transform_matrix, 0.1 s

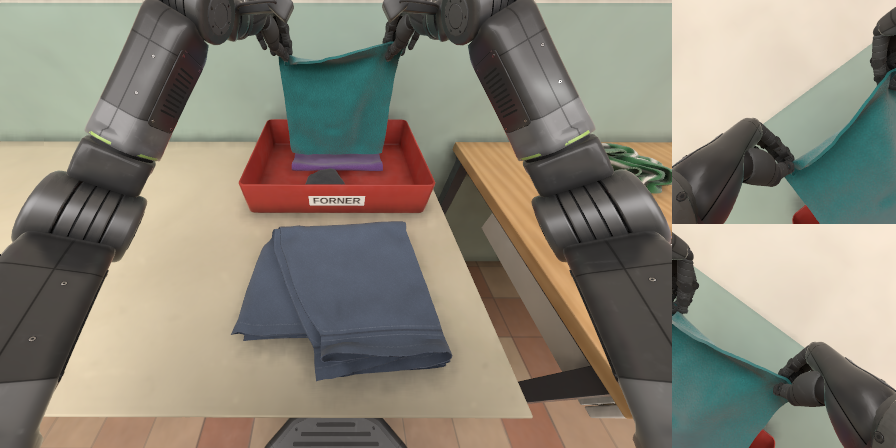R 784 -114 290, 59 18 -78, 77 16 62, 0, tips 17 42 125, 22 55 126, 4 50 126, -13 47 122, -28 49 109. L 785 106 290, 59 -18 -78, -77 17 -62, 0, tips 16 -40 125, 22 -51 126, 5 -52 126, -13 -47 122, -28 -49 110. Base. Head 0 34. Camera 205 0 402, 66 0 -75, 0 -100 0
right matrix: -0.234 0.769 0.594 0.784 0.971 0.160 0.175 -0.114 0.040 0.618 -0.785 0.290; gripper: 0.000; thumb: 0.017 0.042 0.125; index: 0.022 0.055 0.126; middle: 0.004 0.050 0.126; ring: -0.013 0.047 0.122; little: -0.028 0.049 0.109
left matrix: -0.246 -0.767 0.593 0.785 -0.969 0.171 -0.180 0.106 0.037 -0.618 -0.785 0.290; gripper: 0.000; thumb: 0.016 -0.040 0.125; index: 0.022 -0.051 0.126; middle: 0.005 -0.052 0.126; ring: -0.013 -0.047 0.122; little: -0.028 -0.049 0.110
base: 0.000 0.000 0.000
head: -0.001 0.601

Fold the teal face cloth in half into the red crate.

right matrix: -0.234 0.772 0.591 0.787 0.971 0.161 0.175 -0.114 0.040 0.615 -0.788 0.287; thumb: 0.019 0.079 0.106; index: 0.019 0.033 0.116; middle: 0.005 0.039 0.120
left matrix: -0.245 -0.770 0.589 0.788 -0.969 0.171 -0.180 0.106 0.038 -0.615 -0.788 0.287; thumb: 0.020 -0.075 0.107; index: 0.019 -0.031 0.116; middle: 0.005 -0.042 0.121
head: -0.002 0.601
